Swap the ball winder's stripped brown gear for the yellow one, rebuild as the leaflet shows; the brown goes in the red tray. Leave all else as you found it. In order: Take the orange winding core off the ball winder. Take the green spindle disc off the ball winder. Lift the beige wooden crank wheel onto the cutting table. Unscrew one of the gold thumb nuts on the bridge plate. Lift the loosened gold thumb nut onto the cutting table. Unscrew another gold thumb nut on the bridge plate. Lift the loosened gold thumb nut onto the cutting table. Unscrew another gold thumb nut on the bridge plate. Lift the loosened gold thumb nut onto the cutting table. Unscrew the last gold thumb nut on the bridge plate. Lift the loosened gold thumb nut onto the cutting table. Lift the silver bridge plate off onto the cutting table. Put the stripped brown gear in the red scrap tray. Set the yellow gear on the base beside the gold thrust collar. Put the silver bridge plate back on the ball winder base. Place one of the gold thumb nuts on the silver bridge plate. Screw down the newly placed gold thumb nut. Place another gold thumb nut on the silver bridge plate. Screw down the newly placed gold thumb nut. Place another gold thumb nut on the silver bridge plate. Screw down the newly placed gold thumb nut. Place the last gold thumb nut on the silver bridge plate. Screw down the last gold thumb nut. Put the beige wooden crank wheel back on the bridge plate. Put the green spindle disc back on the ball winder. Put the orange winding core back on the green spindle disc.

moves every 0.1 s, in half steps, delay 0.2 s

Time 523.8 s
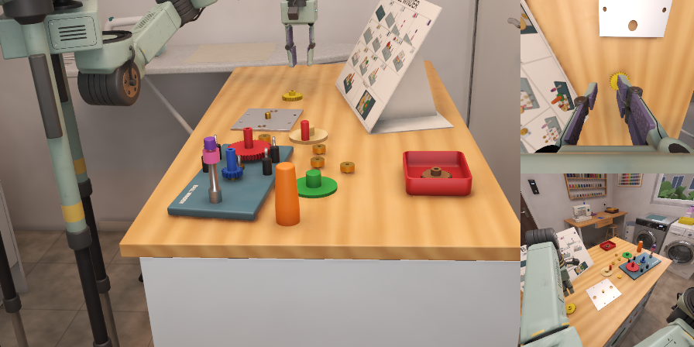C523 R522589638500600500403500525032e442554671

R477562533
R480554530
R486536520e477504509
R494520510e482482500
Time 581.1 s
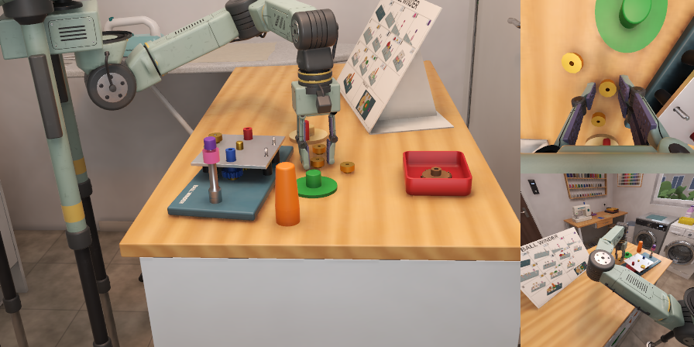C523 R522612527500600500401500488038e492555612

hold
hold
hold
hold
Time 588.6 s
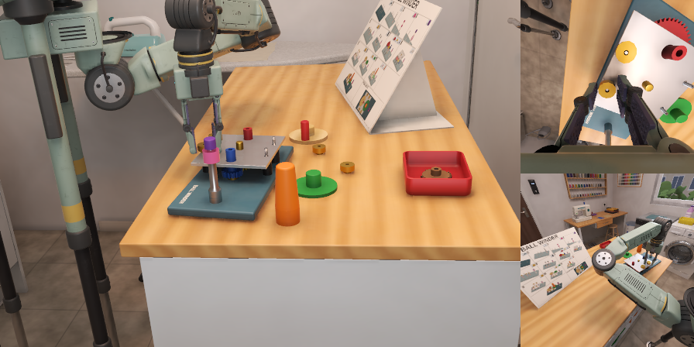C523 R469598519500600500597500525033e494558603

R500500500500378500500e487472510
R500500500500380500500e502502501
R500500500500380500500e506510500
R500500500500380500500e500500500
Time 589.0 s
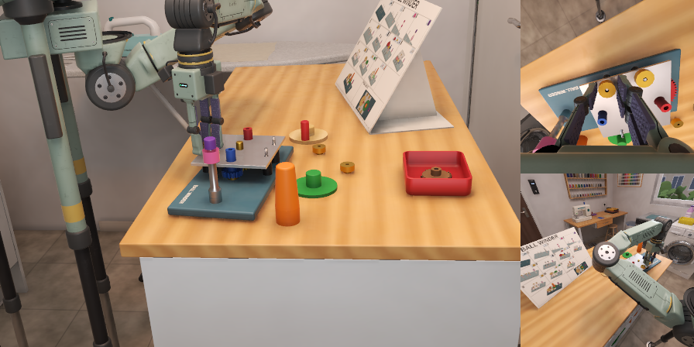C523 R469598519500600500542500591033e490549606

R498500499500382500500e500500500
R500500500500380500500e499498502
R500500500500378500500e499498502
R500500500500378500500e503506500
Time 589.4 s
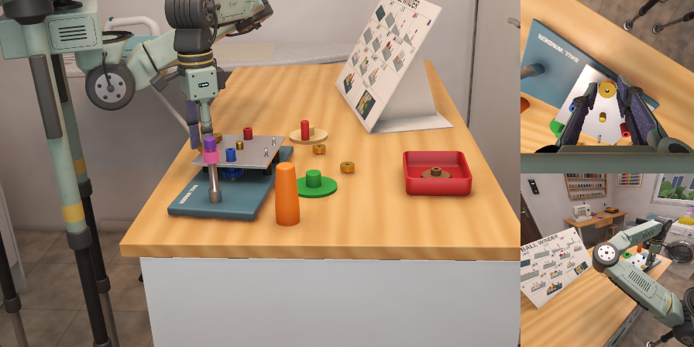C523 R469598519500600500456500590033e491549606

R500500500500382500500e499498502
R500500500500380500500e499496502
R500500500500378500500e503504500
R500500500500380500500e503504500
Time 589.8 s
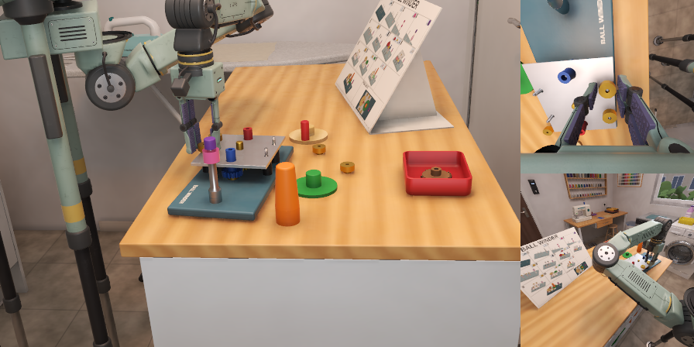C523 R469598519500600500403500523033e491549606

R500500500500380500500e500500500
R500500500500378500500e497498500
R500500500500380500500e497496500
R500500500500378500500e500500500
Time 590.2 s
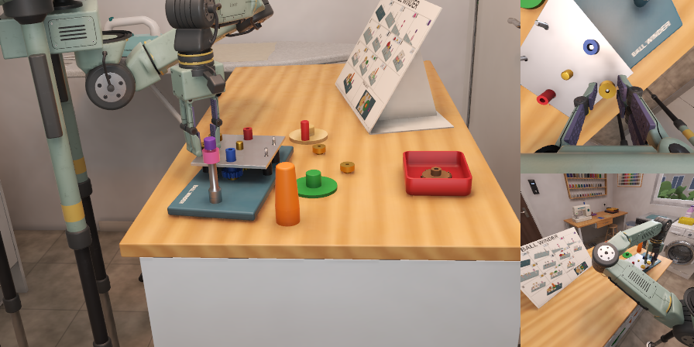C523 R469598519500600500422500438033e491549606

R500500500500378500500e504506498
R500500500500380500500e497496500
R500500500500380500500e497496500
R500500500500386500486e493486502
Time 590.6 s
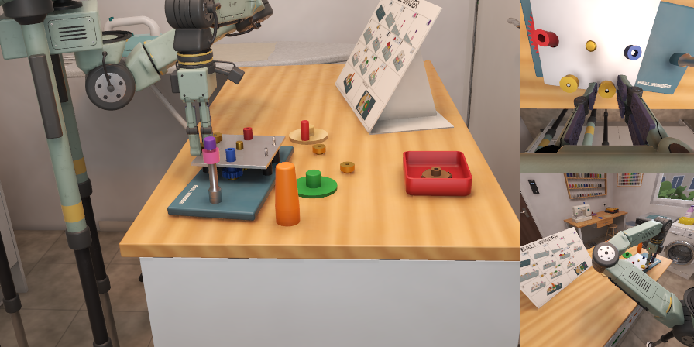C523 R469598519500600500499500400033e491550606

R500500500500428500500
R500500500500474500500
hold
hold
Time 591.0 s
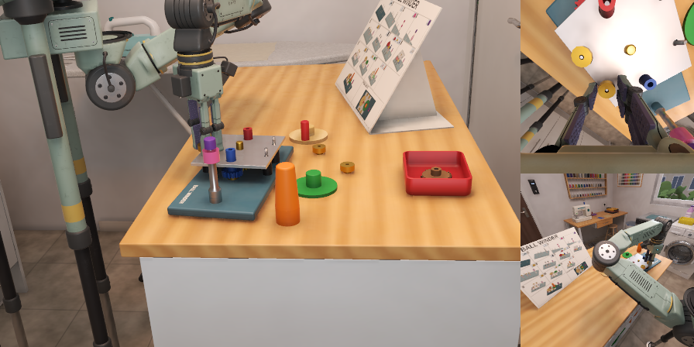C523 R469598519500600500567500426033e489547607

hold
hold
hold
hold
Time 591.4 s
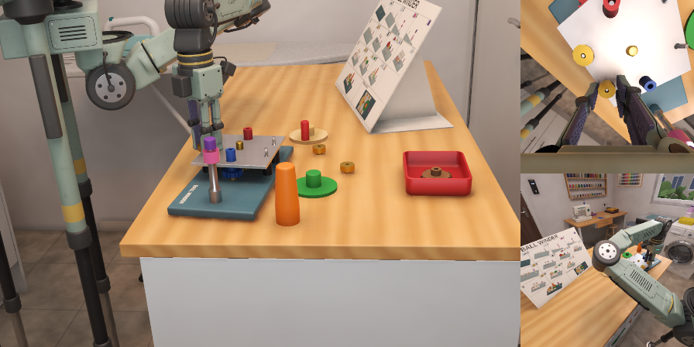C523 R469598519500600500569500427027e489547607

R500500500500500500492
R500500500500508500500
R500500500500550500500
R500500500500594500500e522546487
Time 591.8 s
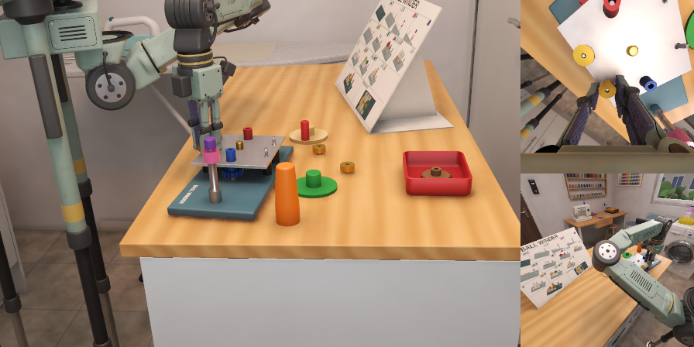C523 R469598519500600500569500427026e489547607

R500500500500616500500
R500500500500622500500
R501500498500620500500e509524492
R501500498500618500500e501502498
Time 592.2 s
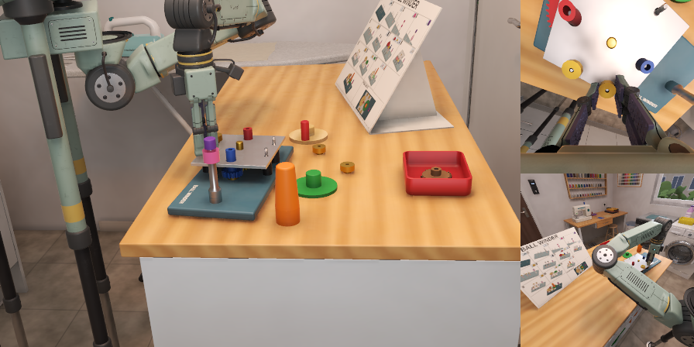C523 R469598519500600500518500402026e493554605

R501500498500620500500e501502498
R500500500500622500500e500500500
R500500500500620500500e497494503
R501500498500620500500e500498500
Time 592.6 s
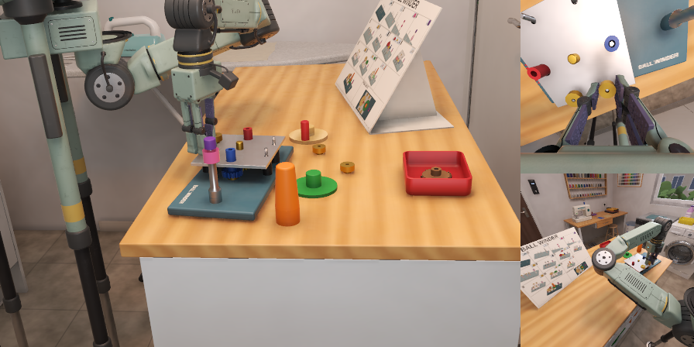C523 R469598519500600500435500424026e494558603

R501500498500622500500e500498503
R501500498500622500500e503506500
R500500500500620500500e500500500
R500500500500620500500e500502500
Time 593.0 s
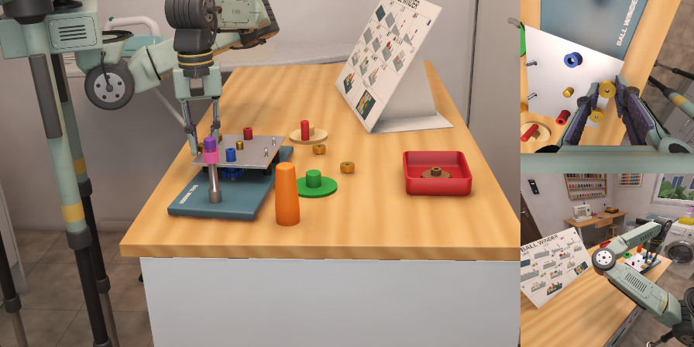C523 R469598519500600500400500504026e494557604

R500500500500618500500e500502500
R500500500500622500500e497494503
R500500500500622500500e500498500
R500500500500620500500e500500500
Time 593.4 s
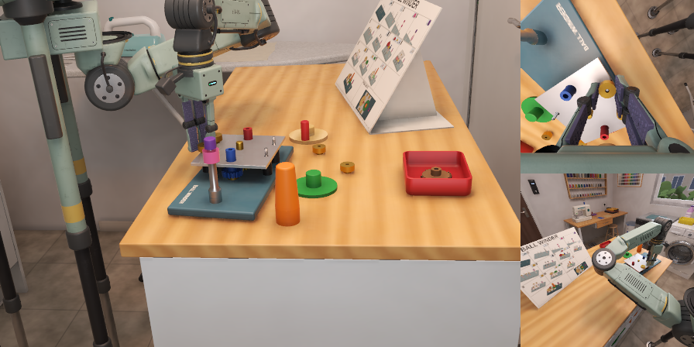C523 R469598519500600500439500580026e494558603

R500500500500620500500e500500500
R500500500500622500500e501504498
R500500500500620500500e500500500
R500500500500620500500e499496502
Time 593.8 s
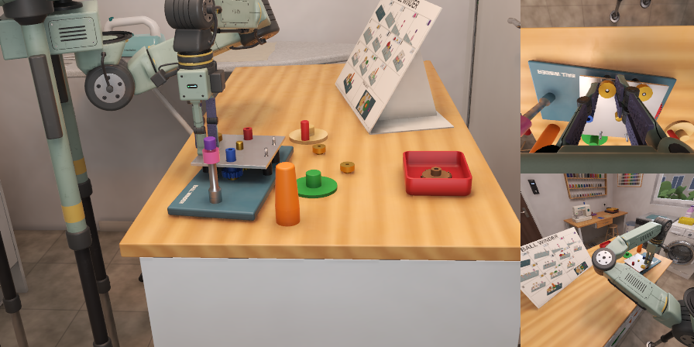C523 R469598519500600500525500597026e494558603

R500500500500622500500e499496502
R500500500500612500500
R500500500500574500500
R500500500500526500500
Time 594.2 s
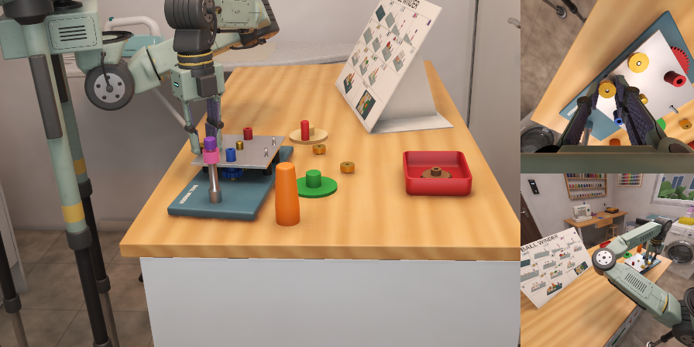C523 R469598519500600500591500542026e494558603

hold
hold
R500500500500500500510
R500500500500500500507
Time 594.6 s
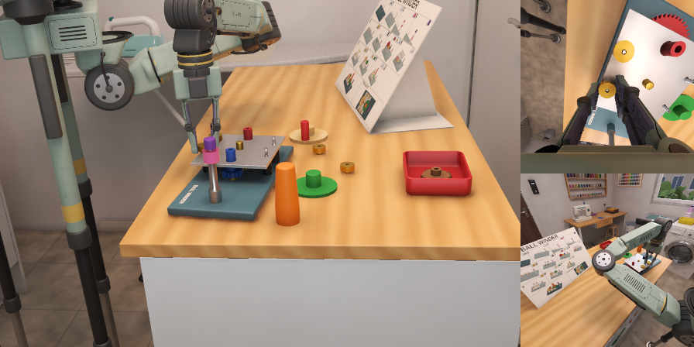C523 R469598519500600500599500511026e495561602

hold
hold
R500500500500474500500
R500500500500426500500e485460514
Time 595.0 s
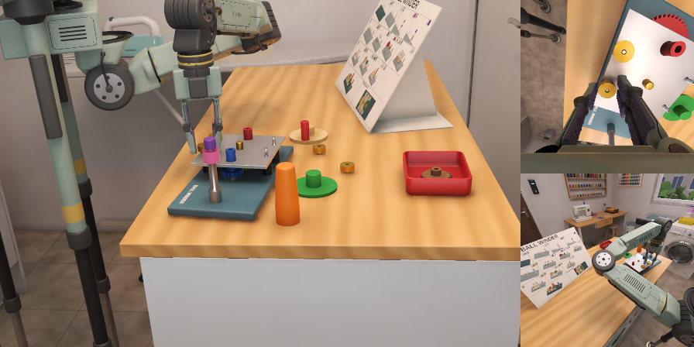C523 R469598519500600500599500511033e495561602

R500500500500392500500
R500498500500382500500
R500498500499378502500e487470512
R502500501499378502500e495490506
